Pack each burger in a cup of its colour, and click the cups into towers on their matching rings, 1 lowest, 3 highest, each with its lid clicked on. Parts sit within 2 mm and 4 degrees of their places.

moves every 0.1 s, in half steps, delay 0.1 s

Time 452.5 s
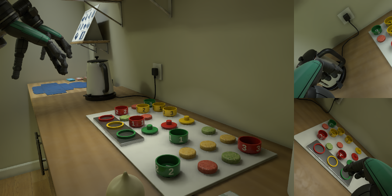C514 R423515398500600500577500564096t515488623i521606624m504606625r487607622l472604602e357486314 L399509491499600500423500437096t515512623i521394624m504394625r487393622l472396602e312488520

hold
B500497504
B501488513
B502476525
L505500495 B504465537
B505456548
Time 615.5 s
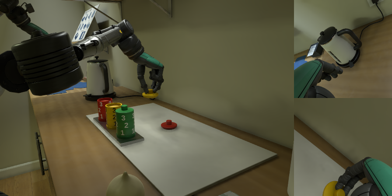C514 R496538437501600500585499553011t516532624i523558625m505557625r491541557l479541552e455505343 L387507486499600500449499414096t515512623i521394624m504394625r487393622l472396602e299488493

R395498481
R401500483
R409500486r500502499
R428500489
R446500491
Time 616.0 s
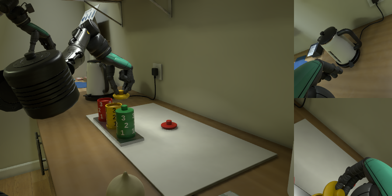C514 R472537433501600500585499553011t516532624i523558625m506557625r490542556l478541551e454513338 L386507486499600500449500414096t515512623i521394624m504394625r487393622l472396602e299488493

R471502496
R488502498500500502500
R498500500
hold
R500502500
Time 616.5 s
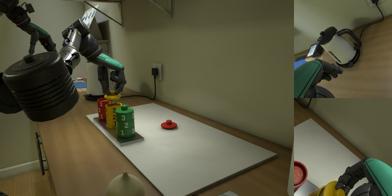C514 R466537432500600500585500553011t516532624i523558625m506557625r490543556l478541551e454514337 L387507486499600500449500414096t515512623i521394624m504394625r487393622l472396602e299488493

R498516500498500496500
R498530500495500491500t500519493
R500532500
R500528500
R500528500
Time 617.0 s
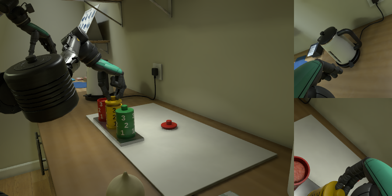C514 R467543432504600498585498553011t515532624i523558625m506557625r490543556l478541551e454515337 L386507487499600500449500414096t515512623i521394624m504394625r487393622l472396602e299488493

R500528500
R500530498
R500538500
R502538500t502519494m500490496
R502536500
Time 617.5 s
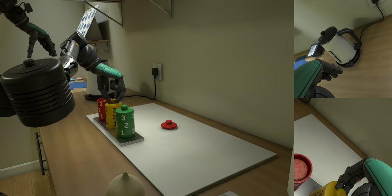C514 R466545432505600499585496552011t515533623i523559625m506558625r490543556l478541551e454517337 L386506486500600500449500414096t515512623i521394624m504394625r487393622l472396602e299488493

R502524500
R502512500
R502502500
R502496500
R500494500
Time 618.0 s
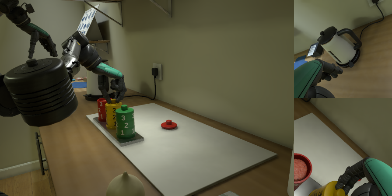C514 R467545432504600498585498553011t515532624i524559625m506558625r490543556l478541551e454516337 L387507487499600500449500414096t515512623i521394624m504394625r487393622l472396602e299488493

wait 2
R500498500t501515495i499493498m500493497
R500500500t500505499i500498499m500497499
R500498500t500499500i500501500m500501500
R500494500t500499500m500501500
R502476500t500498500i500502500m500502500
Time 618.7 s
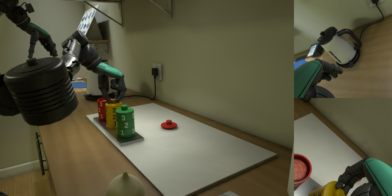C514 R467544432504600498585498553014t516530624i524560625m506559626r490543556l478541551e454516337 L386507486499600500449500414096t515512623i521394624m504394625r487393622l472396602e299488493

R512460500t500498500i500502500m500502500
R542460501502500502500t500495500i500506500m500507500r500499501l500499501
R575472500502500504500t500491500i500510500m500512500r500500503l501498503
R601490499503500506500t499494500r500499504l500498505
R611502500503500506500r500498507
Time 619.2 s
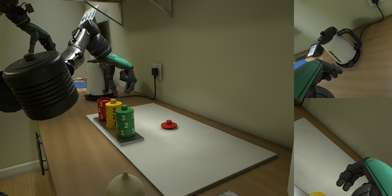C514 R477537432502600499585499553031t516523624i524569625m506569626r490542558l479540553e454514338 L386507486500600500449500414096t515512623i521394624m504394625r487393622l472396602e299488493

R615514501502500504500i500502500
R611522502r500499505l501500502
R605538501r500500502e508482515
R595554500500500498500r500500502l500500502e508488517
R575570500l500500502e506496515
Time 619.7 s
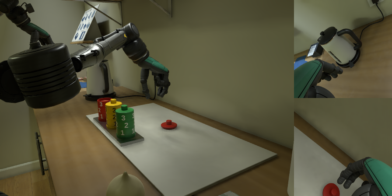C514 R505543432499600500585501553036t515522624i524572625m506572626r490540565l479539557e455510340 L386507486499600500449500414096t515512623i521394624m504394625r487393622l472396602e299488493

R553576501e506500511
R528570500
R512554498
R502530500
hold
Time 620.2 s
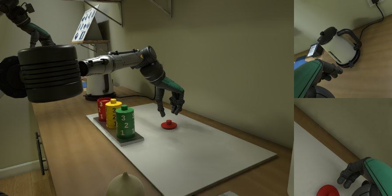C514 R515559432500600500585500553036t515522624i524572625m506572626r490540566l479539559e456510343 L387507486499600500449500414096t515512623i521394624m504394625r487393622l472396602e299488493

R498502500
hold
R500502500t500502500i500498500m500496499
R500514500t500505500i500496500m500494499
R500526500m500495500
R498532500t500504500i500496500m500496500
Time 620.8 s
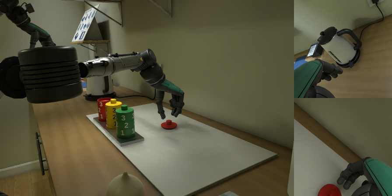C514 R515560432500600500585500553031t515524624i524570625m506569625r490540566l479539559e456510342 L386507486499600500449500414096t515512623i521394624m504394625r487393622l472396602e299488493

R498528500t500503500i500496500m500496500
R500518500t500503500i500496500m500495500
R500506500t500504500i500496500m500496500
Rt500504500i500496500m500495500
Rt500504500i500496500m500495500
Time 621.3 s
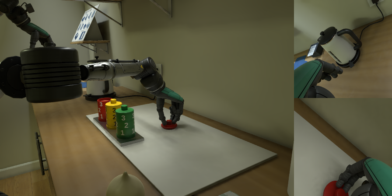C514 R515566432500600500585500553020t515528624i524564625m506562625r490540566l479539559e456510343 L386507486499600500449500414096t515512623i521394624m504394625r487393622l472396602e299488493

Rt500505500i500496500m500501500
Rt499500500i500496500m500501500
hold
R500498500t501509498i499497499m500494499r500500499
R500478500t502517495i498494498m500491497r500500497l500500498
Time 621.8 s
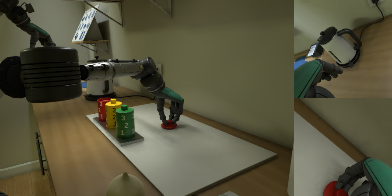C514 R515566432500600500585500553015t515530625i524559626m506562626r490540566l479539559e456510343 L386507486499600500449500414096t515512623i521394624m504394625r487393622l472396602e299488493

R498454500t502520494i498492497m500490496l501500497
R486426504t501515495i499493497m499492496r500500497
R471412508t501515495r500500497l501501497
R448412517t501516494r500500497
R425422526t502518494i498492497m500491496r500500497l500500498
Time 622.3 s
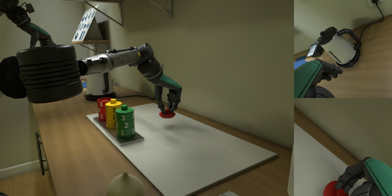C514 R512553433500600500585500553011t515533624i524559625m506560625r490540562l479539556e456509342 L387507486499600500449500414096t515512623i521394624m504394625r487393622l472396602e299488493

R407440532t502520493i498491497m500490496r500500497l500500498
R395456534l500500498
R390472534r500501497l500501498e502478516
R388480537t501520493m500490495
R388490537
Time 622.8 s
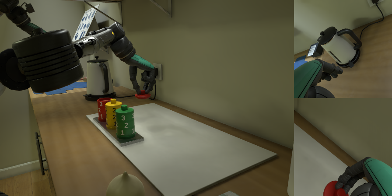C514 R489539441501600500585499553011t516533624i524559625m506560625r491540558l479540552e456504344 L386507486499600500449500414096t515512623i521394624m504394625r487393622l472396602e299488493

R390494536r499501499l500501499
R395498534
R407498530
R424498524r500502499
R446500517
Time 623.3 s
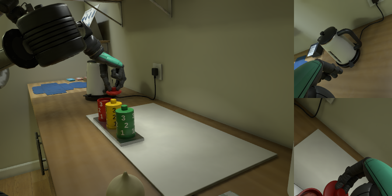C514 R462537450500600500585500553011t516533624i524559625m507560625r490542556l478542551e455492352 L386507486499600500449500414096t515512623i521394624m504394625r487393622l472396602e299488493

R469500508
hold
hold
hold
hold
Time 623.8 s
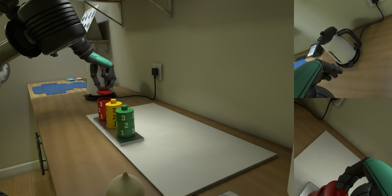C514 R454538453500600499585500553011t516533624i524559625m507560625r490543556l478542551e454488356 L387507486499600500449500414096t515512623i521394624m504394625r487393622l472396602e299488493

R498516500502500498500
R498532500
R498536500500500498500
R500528500
R500526500
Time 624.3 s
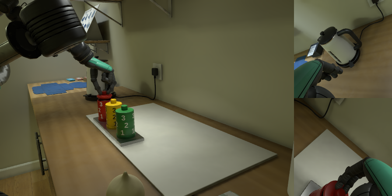C514 R454542453501600500585499553011t516533624i524559625m507560625r490543556l478542551e455489356 L386507486499600500449500414096t515512623i521394624m504394625r487393622l472396602e299488493

R500530500
R500532500
R500540500
R504540499
R504538499
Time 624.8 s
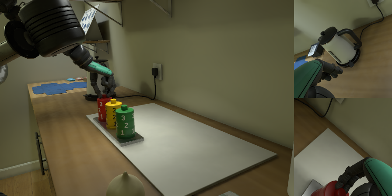C514 R454545453502600501585498553011t515534624i524559625m507561625r490543556l478542551e455490357 L386506486500600500449500414096t515512623i521394624m504394625r487393622l472396602e299488493

R504526499
R504514499
R502504500
R502496500e502504500
R502494500
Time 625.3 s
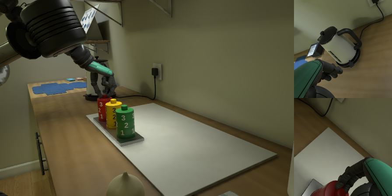C514 R454545453501600500585500553011t515534624i524559625m507560625r490543556l478542551e455490357 L386507486499600500449500414096t515512623i521394624m504394625r487393622l472396602e299488493

hold
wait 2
R500498500t501516495i498493498m499492497
R500500500t500505498i499498499m500497499
R500498500t500499500i500501500m500501500
R500494500t500499500i500501500m500501500
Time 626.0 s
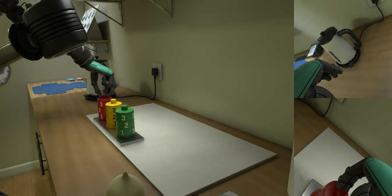C514 R454545453501600500585499553012t515533624i524559625m506560626r490543556l478542551e455490357 L386507486499600500449500414096t515512623i521394624m504394625r487393622l472396602e299488493

R500476500t500499500i500502500m500502500
R498456498t500498500i500502500m500502500
R488436487t500495500i500506500m500506500r500499501l500499501
R481426474t500490500i500511500m500511500r500499502
R476422467500500502500t500486500i500515500m500515500r500498506l501498505
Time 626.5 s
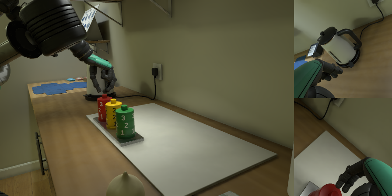C514 R454537452501600500585499553020t515529624i524563625m507564626r490543556l478541551e454488355 L387507487499600500449500414096t515512623i521394624m504394625r487393622l472396602e299488493

R473426465t500483500i500517500m500517500r500499504l501499504
R476440471t500483500i500517500m500516500r500499507
R483456478l500500502
R490476487r500499503
Rr500500502l500500502
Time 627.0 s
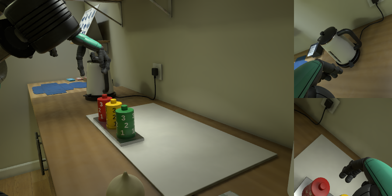C514 R448520445501600500585499553067t515506625i524588625m507588626r490541564l479540556e452486350 L386507486499600500449500414096t515512623i521394624m504394625r487393622l472396602e299488493

Rl500500502
hold
Rl500500501
Rl501500501
hold
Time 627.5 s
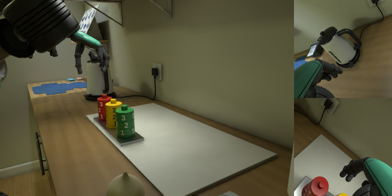C514 R447519444500600500585500553070t515504624i524589625m507589626r490541566l478539559e452486350 L387507486499600500449500414096t515512623i521394624m504394625r487393622l472396602e299488493

hold
hold
hold
hold
hold
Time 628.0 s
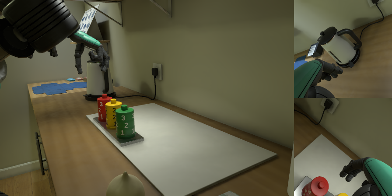C514 R447519444500600500585500553070t515504624i524589625m507589626r490541566l479539559e452486350 L386507486499600500449500414096t515512623i521394624m504394625r487393622l472396602e299488493

done
